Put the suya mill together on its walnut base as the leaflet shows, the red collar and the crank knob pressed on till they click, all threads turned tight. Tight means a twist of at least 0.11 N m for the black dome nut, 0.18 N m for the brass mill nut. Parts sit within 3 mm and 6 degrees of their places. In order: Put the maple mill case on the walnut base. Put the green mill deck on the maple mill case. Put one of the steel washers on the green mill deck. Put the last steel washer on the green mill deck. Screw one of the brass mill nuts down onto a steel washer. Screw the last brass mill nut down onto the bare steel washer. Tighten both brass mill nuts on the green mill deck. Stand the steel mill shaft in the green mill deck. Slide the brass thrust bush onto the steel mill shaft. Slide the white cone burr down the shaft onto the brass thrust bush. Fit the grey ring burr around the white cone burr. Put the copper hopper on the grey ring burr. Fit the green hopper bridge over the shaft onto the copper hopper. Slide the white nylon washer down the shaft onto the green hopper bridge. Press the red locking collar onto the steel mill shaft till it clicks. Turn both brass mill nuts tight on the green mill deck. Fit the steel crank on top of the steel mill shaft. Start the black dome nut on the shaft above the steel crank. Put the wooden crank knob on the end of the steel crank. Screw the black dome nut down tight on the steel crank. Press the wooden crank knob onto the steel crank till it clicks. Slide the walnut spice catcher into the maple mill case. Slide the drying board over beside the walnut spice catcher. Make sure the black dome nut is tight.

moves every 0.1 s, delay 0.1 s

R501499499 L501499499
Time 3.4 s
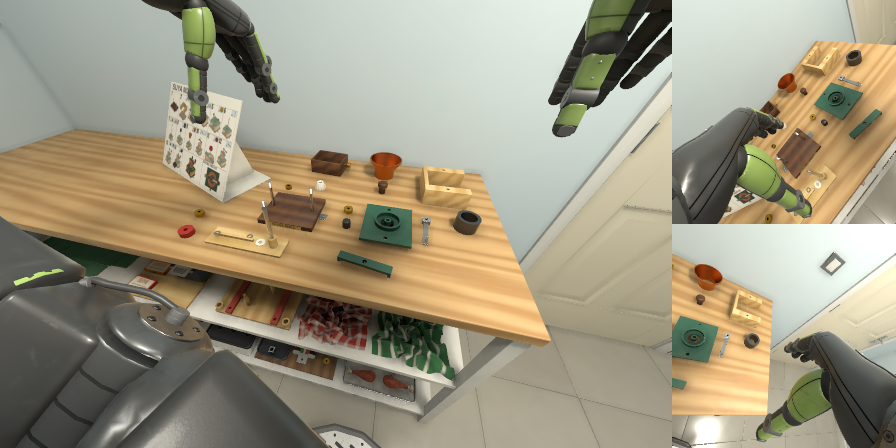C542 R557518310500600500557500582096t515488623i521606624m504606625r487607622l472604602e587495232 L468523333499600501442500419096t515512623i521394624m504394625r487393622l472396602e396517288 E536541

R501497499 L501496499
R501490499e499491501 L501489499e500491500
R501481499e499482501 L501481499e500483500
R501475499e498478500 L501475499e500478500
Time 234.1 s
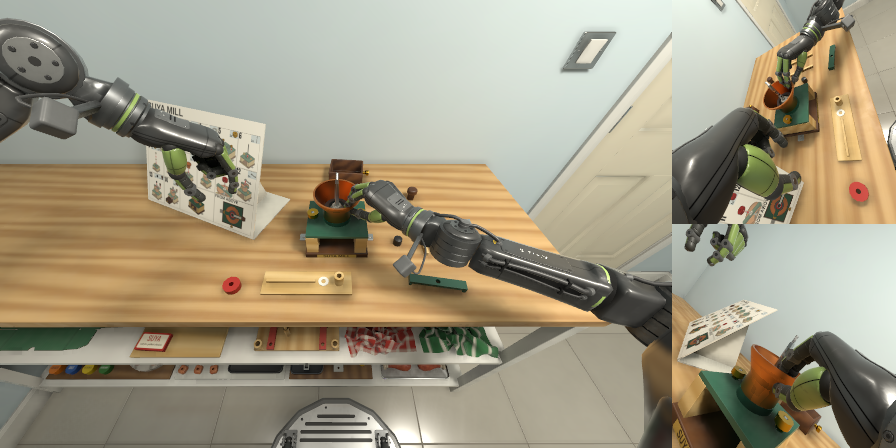C546 R510590347445565553456424548002t515538624i523555626m506556626r490543556l478542551e616579277 L448564328501600501410501457022t515479625i515427626m507457574r490460566l479461559e378545270 E500546

Rt500488500i501513499m500512499r500499502l500499503
Rt500490500i500511499r500498506
Ri500507500m501506500r500499504l501497504
Rr500497504l501498503
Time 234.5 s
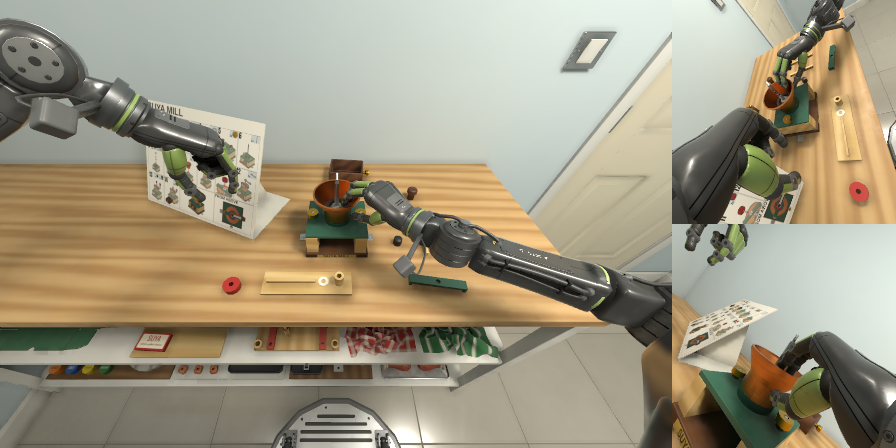C546 R510590347445565552456424548024t515528624i524566625m506567625r490541560l478541554e616579277 L448564328501600500410501457022t515479625i515427626m507457574r490460566l479461559e378545270 E500546

Rr500498504l501499503
hold
Rl500500502
Rr500501502l500500502
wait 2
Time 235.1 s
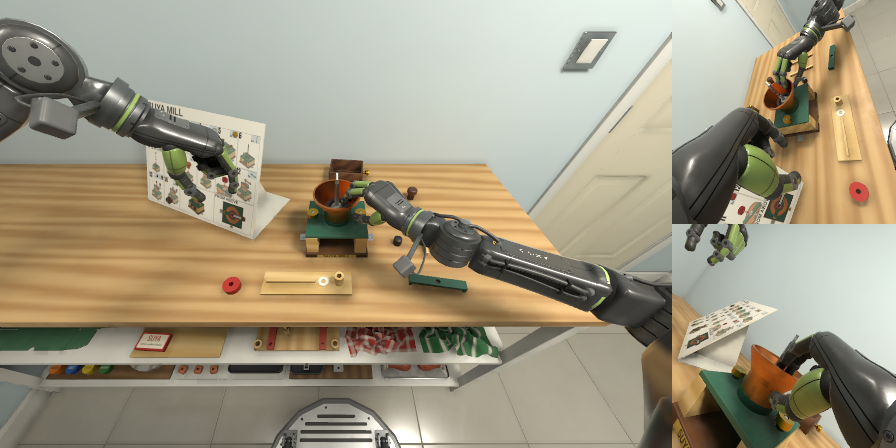C546 R510590347445565553456424548026t515526624i523567626m506567625r490540565l479539559e616579277 L448564328501600501410501457022t515479625i515427626m507457574r490460566l479461559e378545270 E500546

R510489491
R519480484
R525477482498499499500
R527480483496497497500
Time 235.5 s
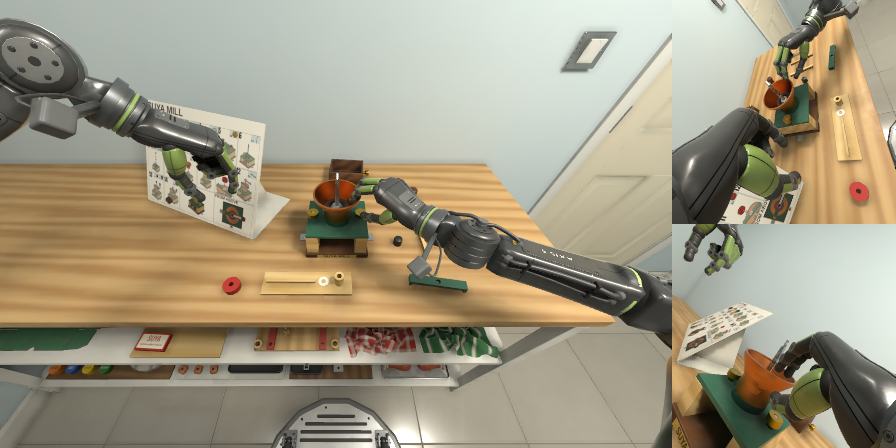C546 R515585342445565552456424548026t515526624i523567626m506567625r490540566l479539559e620575273 L448564328501600500410501457022t515479625i515427626m507457574r490460566l479461559e378545270 E500546

R524485488495496494500
R518489492494496492500
R515490494494496492500e506461491 Le500500500
R515491495494497494500e504468489
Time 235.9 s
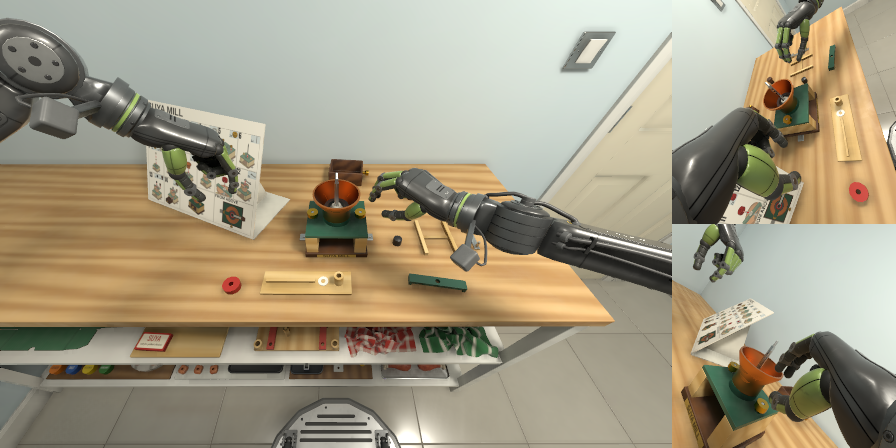C546 R525580338449574544446433551026t515526624i523567626m506567625r490540566l479539559e627558266 L448564328501600501410501457022t515479625i515427626m507457574r490460566l479461559e377545270 E500546

R514492494495497495500e502470490
R513492494496498496500e502472490
R512491494497498496500e500471490
R513493495497498495500e500477490
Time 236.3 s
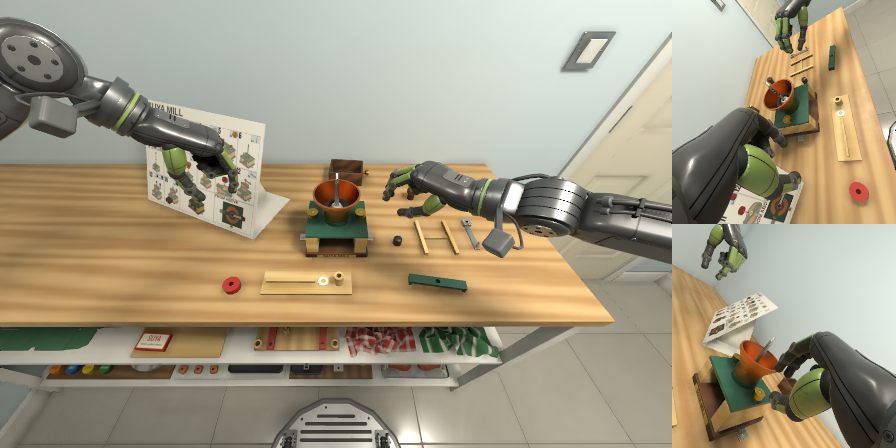C546 R531577335453580536440440553026t515526624i523567626m506567625r490540566l479539559e629545261 L448564328501600501410501457022t515479625i515427626m507457574r490460566l479461559e377545270 E500546

R515492495496498494500e502490489
R522487491494496492500
R530484487492494489500
R534482484491493487500
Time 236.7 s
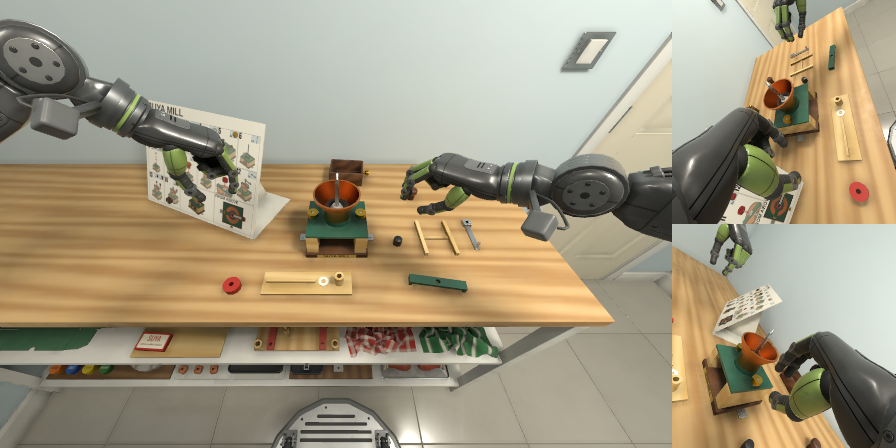C546 R540573332460587528431451554026t515526624i523567626m506567625r490540566l479539559e630541255 L448565328501600500410501457022t515479625i515427626m507457574r490460566l479461559e378544270 E500546

R535481483491492487500
R534481484491492486500
R534482486492493486500
R532483487493494487500
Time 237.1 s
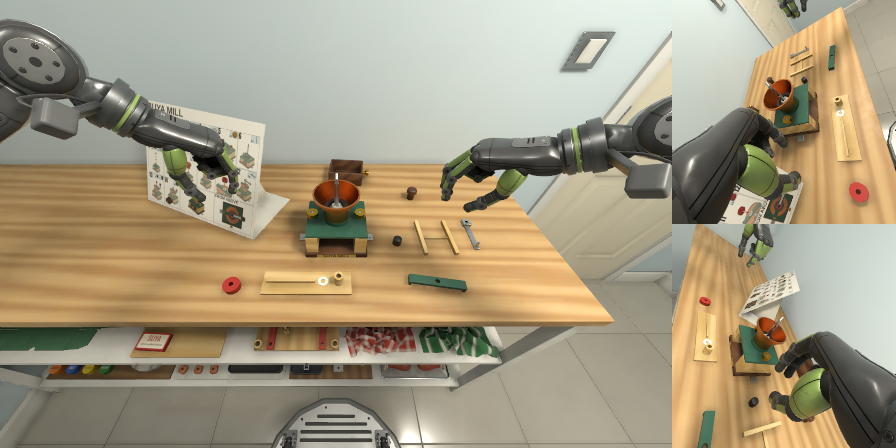C546 R556566325477596513418473550026t515526624i523567626m506567625r490540566l479539559e632542250 L448564328501600501410501457022t515479625i515427626m507457574r490460566l479461559e377545270 E500546

R529484487494495488500e497489501
R524487489495496488500
R520489491495496490500
R516491493496497492500
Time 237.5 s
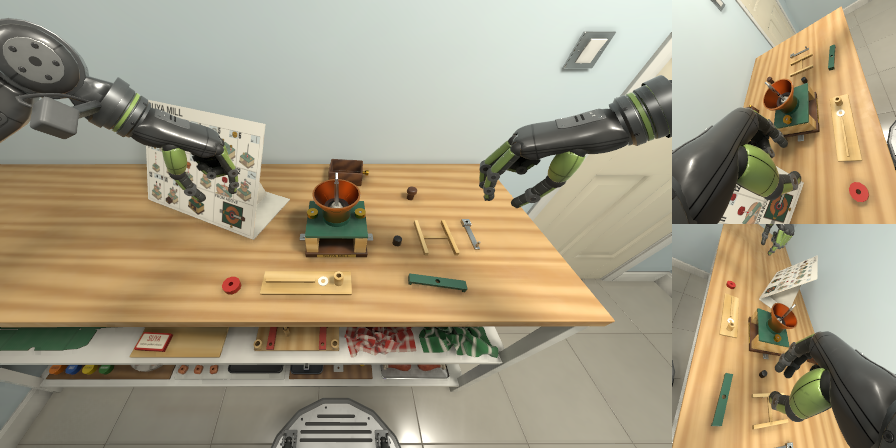C546 R568560320493600504411492545026t515526624i523567626m506567625r490540566l479539559e631538249 L448564328501600501410501457022t515479625i515427626m507457574r490460566l479461559e377544270 E500546

R512493494498498494500
R507496496499499497500
hold
hold
